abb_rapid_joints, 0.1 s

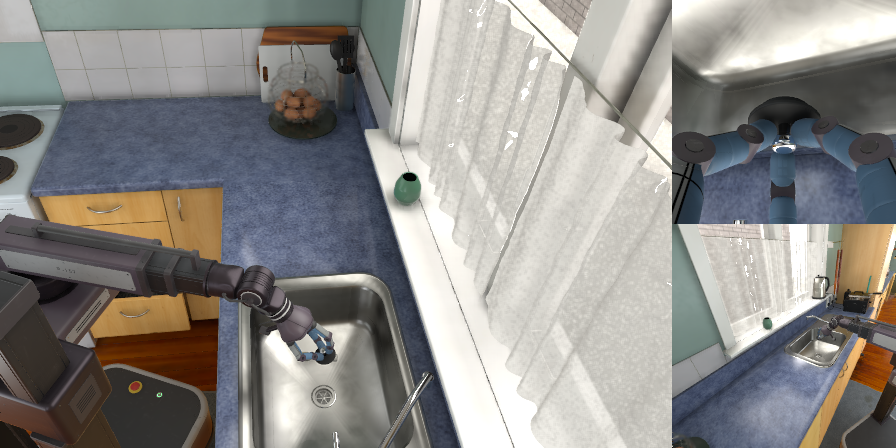R joints 84 37 53 0 -52 -60, 124 -677 959, 7 -61 -79, 90 -29 31, 13, tips 0 -14 147, 13 7 147, -13 6 146. Torso joints 673. Camera -566 -874 2045, 71 19 -68, 29 -96 4
MoveAbsJ [83.8,37.1,52.5,0.3,-51.9,-60.3], vmax, fine, tool0;
g_MoveTo 12.8;
Set_thumb [0.0,-14.3,146.6];
Set_index [12.7,7.1,146.9];
Set_middle [-12.9,6.4,146.0];
Set_torso [672.7];

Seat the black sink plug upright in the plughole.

MoveAbsJ [83.8,37.1,52.6,0.3,-52.0,-60.3], vmax, fine, tool0;
g_MoveTo 0.0;
Set_thumb [0.0,-9.2,144.5];
Set_index [8.7,3.2,144.9];
Set_middle [-9.0,3.1,143.5];
Set_torso [667.4];
